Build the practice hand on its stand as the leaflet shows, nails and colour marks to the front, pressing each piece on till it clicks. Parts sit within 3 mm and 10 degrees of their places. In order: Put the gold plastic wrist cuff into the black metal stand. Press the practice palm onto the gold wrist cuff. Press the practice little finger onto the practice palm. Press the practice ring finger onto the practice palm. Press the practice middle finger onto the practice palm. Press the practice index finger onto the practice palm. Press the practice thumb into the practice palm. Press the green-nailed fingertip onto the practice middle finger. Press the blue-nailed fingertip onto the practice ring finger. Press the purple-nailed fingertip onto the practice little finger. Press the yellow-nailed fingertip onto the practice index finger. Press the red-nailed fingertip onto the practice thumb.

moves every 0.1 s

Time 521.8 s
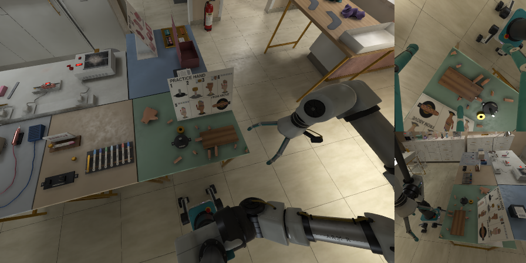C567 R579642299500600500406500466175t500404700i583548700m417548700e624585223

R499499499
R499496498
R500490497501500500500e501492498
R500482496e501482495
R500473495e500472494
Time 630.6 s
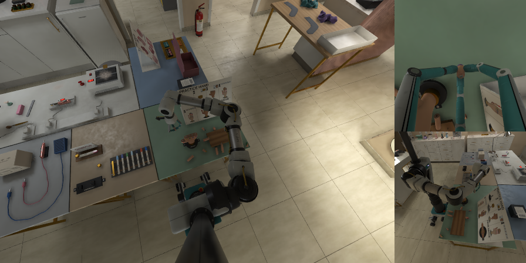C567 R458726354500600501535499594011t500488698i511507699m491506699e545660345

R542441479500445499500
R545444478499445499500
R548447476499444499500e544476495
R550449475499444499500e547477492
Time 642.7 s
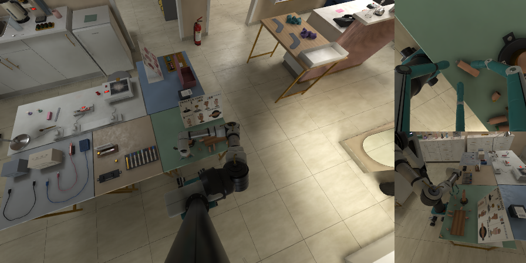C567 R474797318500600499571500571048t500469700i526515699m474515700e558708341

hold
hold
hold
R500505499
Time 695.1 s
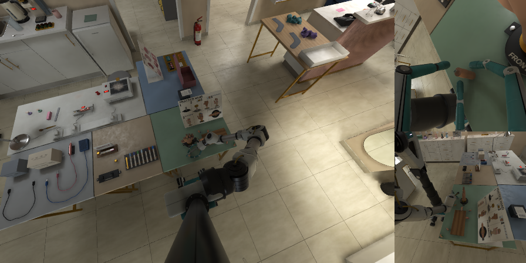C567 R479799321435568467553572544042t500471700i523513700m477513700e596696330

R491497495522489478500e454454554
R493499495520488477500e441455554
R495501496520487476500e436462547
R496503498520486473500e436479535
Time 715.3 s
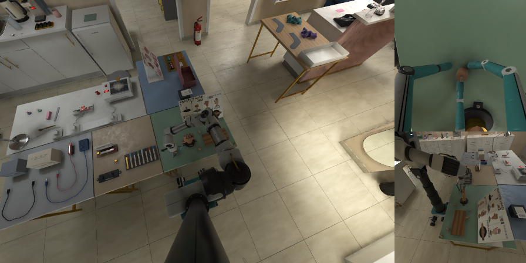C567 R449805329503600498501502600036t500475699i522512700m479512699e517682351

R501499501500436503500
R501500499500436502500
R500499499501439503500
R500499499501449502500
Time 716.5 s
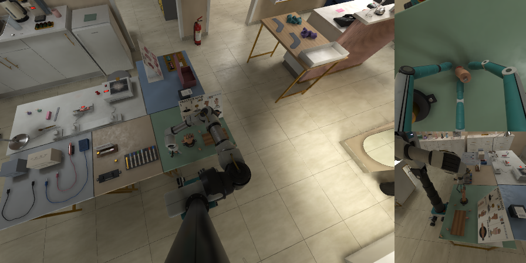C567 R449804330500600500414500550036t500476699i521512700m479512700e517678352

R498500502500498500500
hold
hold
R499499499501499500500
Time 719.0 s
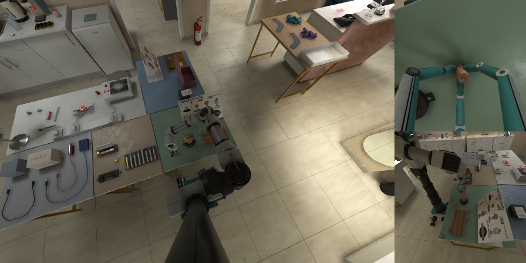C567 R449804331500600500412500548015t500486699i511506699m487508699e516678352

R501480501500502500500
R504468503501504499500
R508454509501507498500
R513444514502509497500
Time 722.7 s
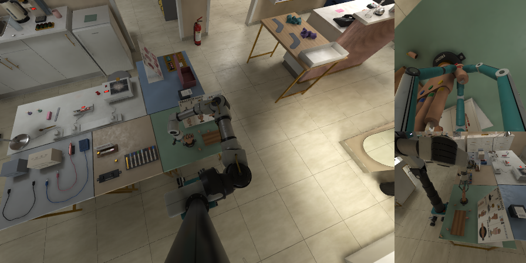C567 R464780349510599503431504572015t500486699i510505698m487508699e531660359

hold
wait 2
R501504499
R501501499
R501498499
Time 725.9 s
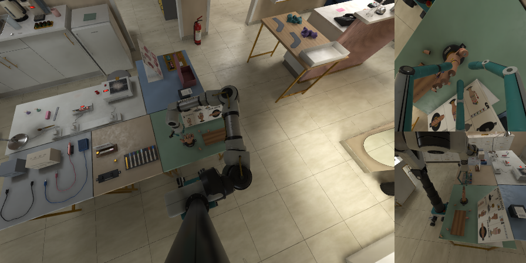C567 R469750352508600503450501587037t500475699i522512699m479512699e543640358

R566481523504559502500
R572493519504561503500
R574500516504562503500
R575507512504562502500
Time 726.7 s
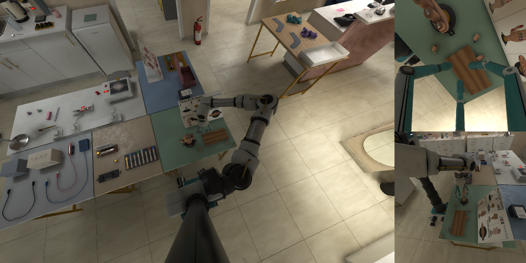C567 R514752362505600502574495567037t500475699i522512699m479512699e590643345

R573525501502562502500e565528455
R572527499502563501500e559528453
R572529498502563501500e553523452
R571532496502562501500e547519451
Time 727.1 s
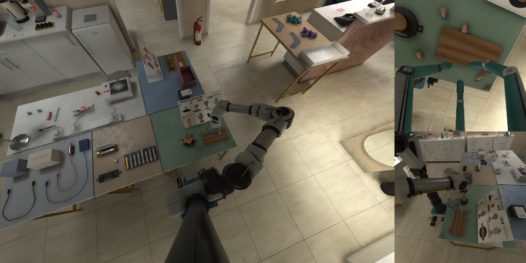C567 R537761363504600501600496504037t500475699i522512699m479512699e609651331

R569533494502562501500e542518450
R568536492502562501500e537517451
R567537490502562501500
R566540489502562501500
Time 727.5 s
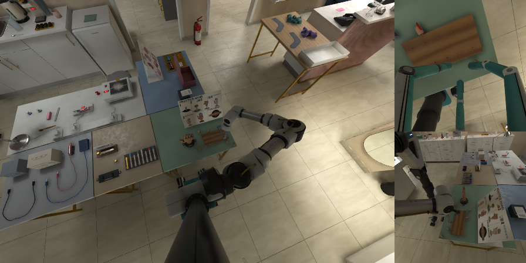C567 R559773361502600500579498439037t500475699i522512699m479512699e621657316

R563542486501562501500
R560544483501562501500
R556546479500561501500
R547543479501554501500
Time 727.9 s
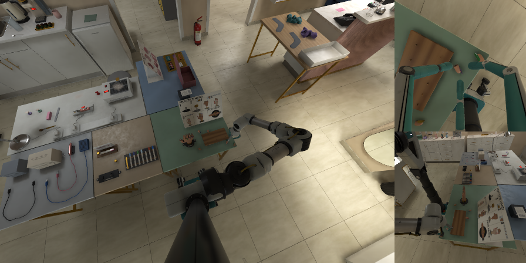C567 R578787357501600500522500403037t500475699i522512699m479512699e626659306

R535535481501544500500
R522524486501530500500
R511512491
hold
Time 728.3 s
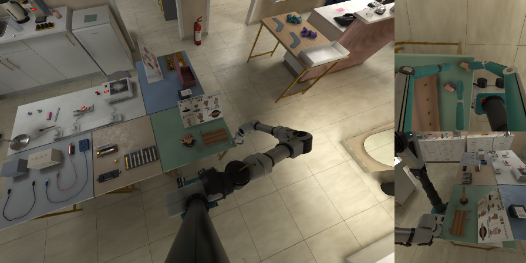C567 R588797352500600500482500402037t500475699i522512699m479512699e627660304

hold
hold
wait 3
R497498499
hold
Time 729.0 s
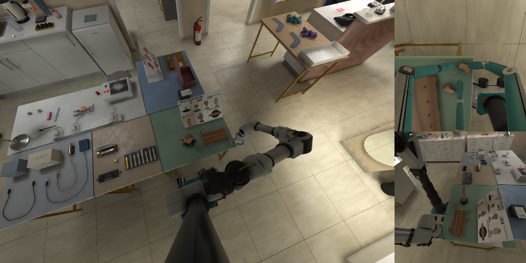C567 R588797352500600500481500402037t500475699i522512699m479512699e627660303

hold
hold
hold
R500504498500498500500
R500511497500496500500
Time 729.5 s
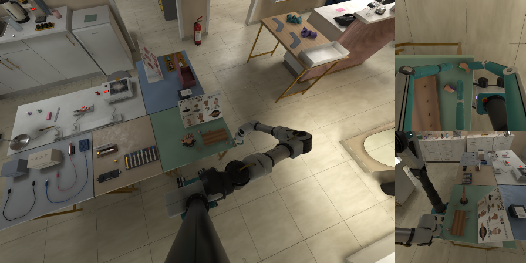C567 R588798352500600500482500402037t500475699i522512699m479512699e627660304

R500518497
R500521498500497500500
R500518498500498500500
R499512498
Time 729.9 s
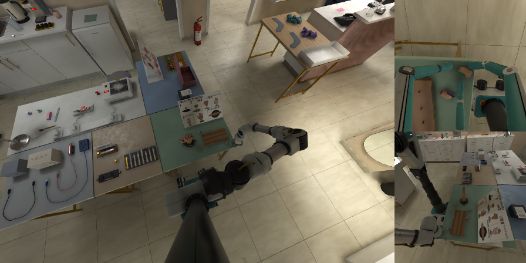C567 R588805352500600500485500401037t500475699i522512699m479512699e625662308

R499506498
hold
hold
hold
Ri493496501m506497501
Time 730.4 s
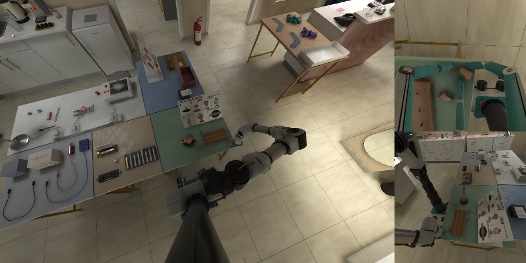C567 R588806352500600500486500401036t500475699i521512699m479512699e624663309

hold
Ri493496500m507496500
Ri495497499m506497500
hold
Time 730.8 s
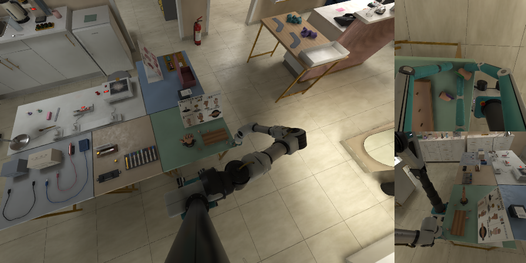C567 R588806352500600500486500401025t500475699i514507700m486508700e624663309

Ri495498499m505497499
Ri493498499m507496498
Ri491497498m509496497
Ri489497498m511497497
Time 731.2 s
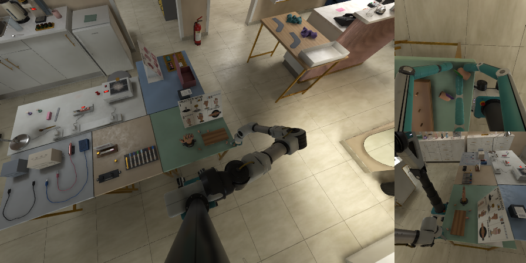C567 R588806352500600500485500401023t500475699i513506700m487505700e624663309

Ri488498497m513498496
Ri487498496m514500496
hold
hold
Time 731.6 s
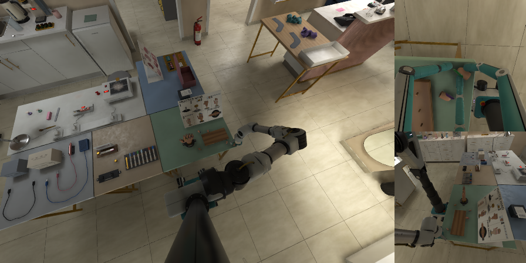C567 R588806352500600500485500401022t500475699i513507701m488506700e624663309

R499495498
R497490498500498501500
R487481495499492503500
R475474492498485506500
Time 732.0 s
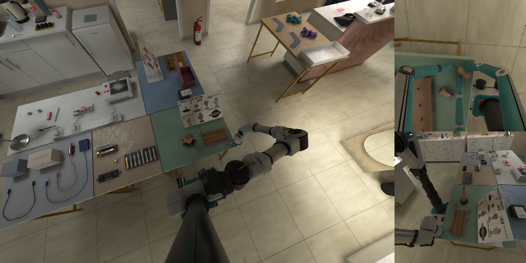C567 R586803351498600499490499401022t500475699i513507701m488506700e625662307

R458472487498476509500
R446474483497468513500
R435479481498463515500
R431484479499462517500
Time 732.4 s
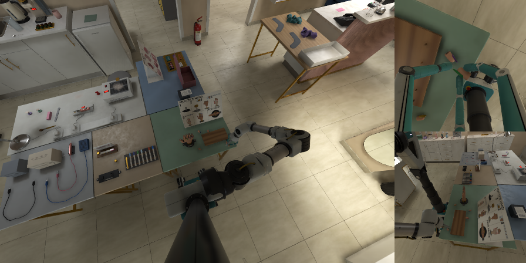C567 R569795346486599494524498403022t500475699i513507701m488506700e626661306

R429489479501462518500
R429492478502462519500
R428495478504462520500
R428497479506462520500
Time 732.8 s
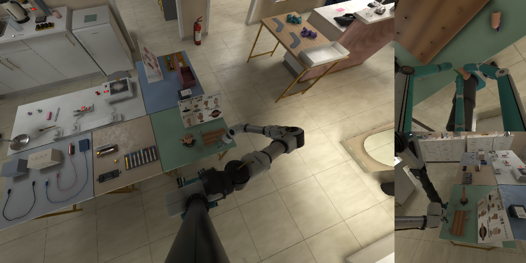C567 R545792339470595487562509422022t500475699i513507701m488506700e623664311

R427499478508463521500
R428500478509464522500
R428502477510465522500
R428503478512466523500
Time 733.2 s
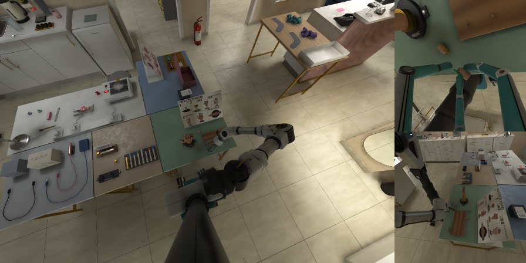C567 R521793332455587480583532454022t500475699i513507701m488506700e617670319

R428504478513467523500e476530520
R428505478515468524500
R428507478516469525500
R428508477517469525500
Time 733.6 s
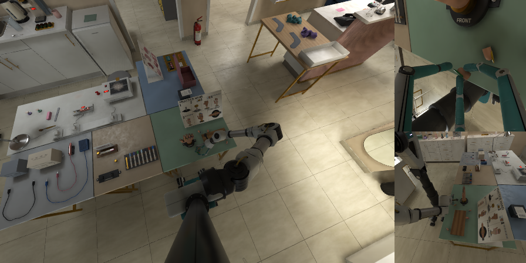C567 R497794325442577474581558491022t500475699i513507701m488506700e608680326

R428510477519471526500
R429512478520472526500
R436515480519476524500
R447516483516481521500
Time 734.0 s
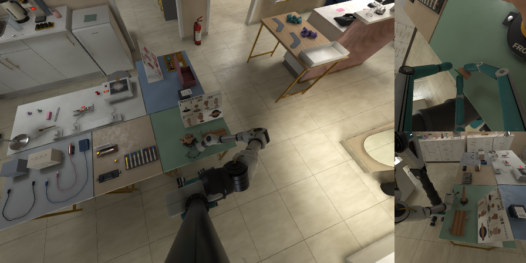C567 R475797318431565469560576527022t500475699i513507701m488506700e598698326

R464515488512488514500
R479513493507493509500
R491508497504497504500
hold
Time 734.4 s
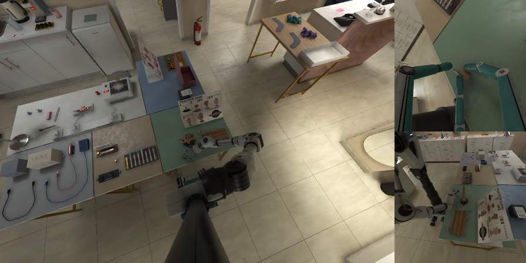C567 R468801316427560468549579537022t500475699i513507701m488506700e594709322

R499500499
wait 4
R500500499
hold
hold
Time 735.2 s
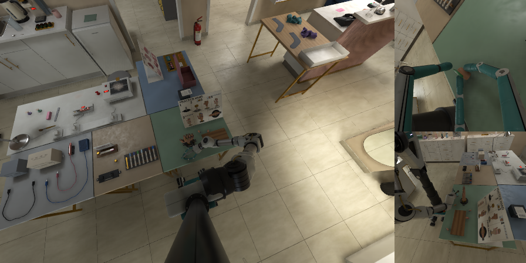C567 R468802316427560468549579538022t500475699i513507701m488506700e594709322

R500499499
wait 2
R500501499
R500503499500501500500
R501504499
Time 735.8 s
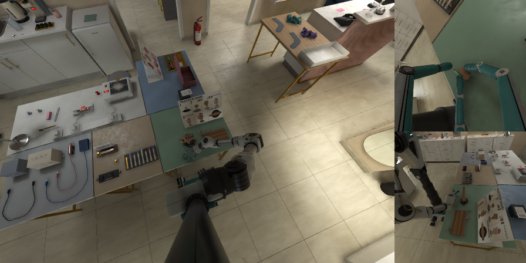C567 R468802317427560468549579538022t500475699i513507701m488506700e594709321

R502504500
R503503501500501499500
R504502502
R506502502
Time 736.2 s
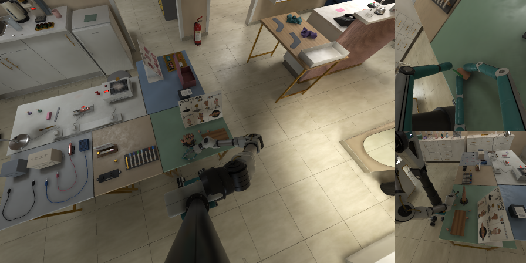C567 R469803317427560469549579537022t500475699i513505700m488505700e594710321

R506503502
R506503502500500500500
R505502502
hold
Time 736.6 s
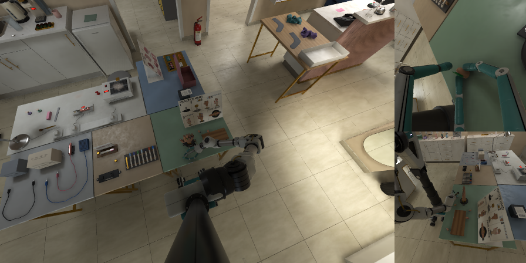C567 R471804318427560469549579537021t500475699i513504700m488504699e595710320

R502501500
hold
hold
hold
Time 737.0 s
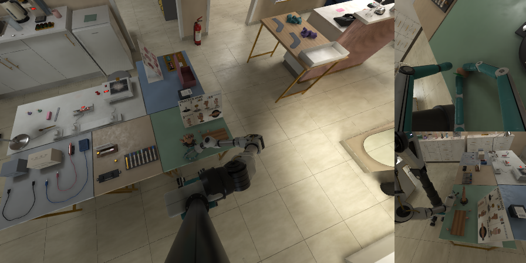C567 R471804318427560469549579537021t500475699i513504700m488504699e595710320

Ri499501500m500501500
R499499499i500500501m500500501
Rt500499500i501500500m499501500
R499498498500500499500t500498500i501501500
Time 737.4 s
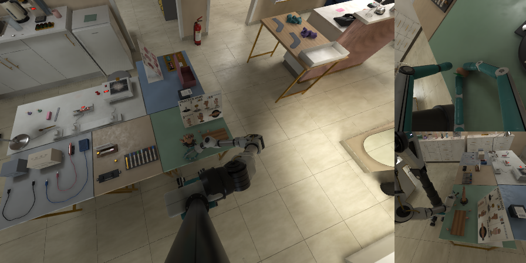C567 R471804318427560469550579537024t500475699i515504701m487504700e595710320

R497497497503500493500t500497500i501502499m499502499e495484519
R496496497505500487500t500497500i502502500m498502500
R494495497508500482500t500495500i507506499m492506500e474459552
R494495497509499480500t500498500i507506499m492506500e462454557
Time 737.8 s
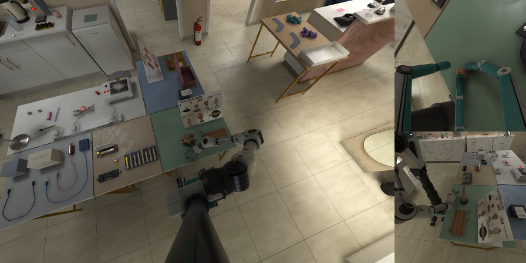C567 R471804318433569472558572540032t500471700i518508700m483507699e591703329

R495495497509499479500t500501500i505505500m494505500e451450559
R496496497509499478500t500503500e447456551
R496497498511497476500t500504500m499502500e446469539
R495498498516490473500e437479532
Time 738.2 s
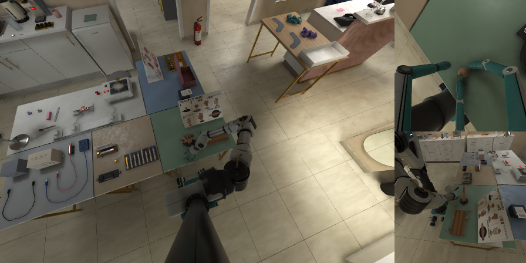C567 R471804317451585479571553547040t500473700i523513700m478512699e576689345

R494498499521480471500
R493498500524467474500
R494498501522457478500
R496498500519449482500
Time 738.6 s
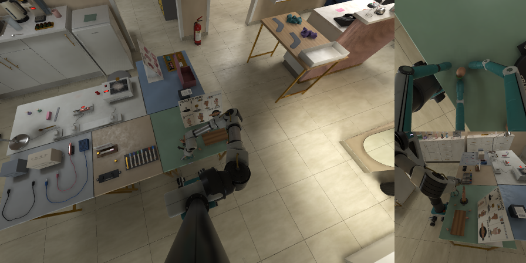C567 R471805317481598491562519576039t500474700i523513700m478513699e552684353

R497498499515446484500e431478508
R498499498511444488500
R498499498507443492500e463488501
R499500499503442496500e480493500
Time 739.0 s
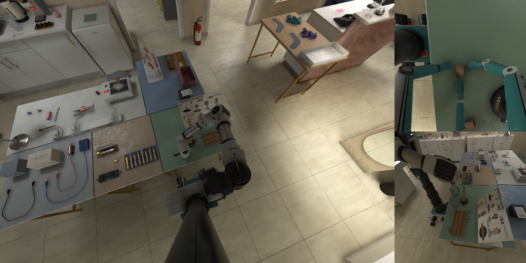C567 R472805318498600500508501600039t500474700i523513700m478513699e533678356

R500500498501441498500e497501500
R500499499500441499500e499500500
R500499499500441500500e501500500
R499499499500442500500e501500500
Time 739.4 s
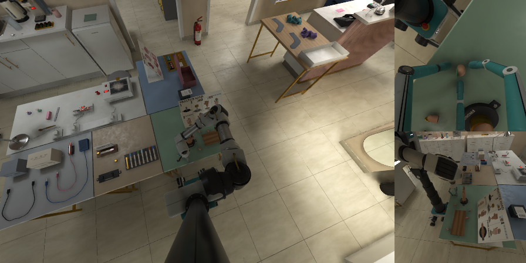C567 R473805318500600500446500584039t500474700i523513700m478513699e532678356

R499499499500446500500
R499499498500456500500e498498500
R499499499500468500500e501500500
R499500498500481500500
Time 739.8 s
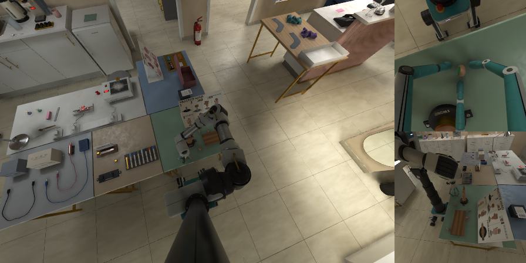C567 R472805318500600500411500546039t500474700i523513700m478513699e531677356

hold
R500499499
hold
hold
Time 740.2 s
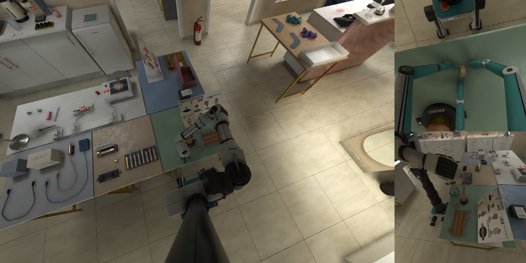C567 R472805318500600500408500538039t500474700i523513700m478513699e531677356

R498499499500499500500t500501500i498499499
Rt500505500i494498499m504498500
R497499498i495498500
Rt500505500i496498500m504498500
Rt500505500i496498500m504498500
